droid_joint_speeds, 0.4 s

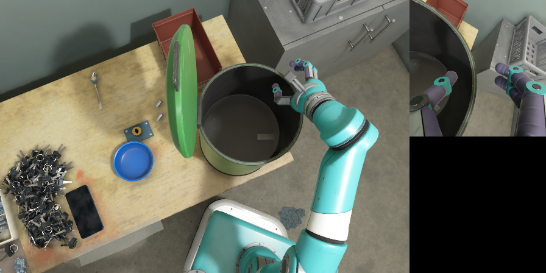R joints -8 9 69 9 71 -2, 517 162 379, 58 50 -65, 82 -37 44, 46, tips 0 -33 122, 10 28 123, -10 28 123. Torso joints 402. Camera 197 234 1041, 18 8 -98, 37 -93 0

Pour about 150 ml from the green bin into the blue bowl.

[0.01, -0.06, 0.30, 0.16, -0.25, -0.07, 0.77, 0.000, 0.037, -0.009, 0.000, -0.035, -0.007, 0.000, -0.035, -0.007, 0.000]
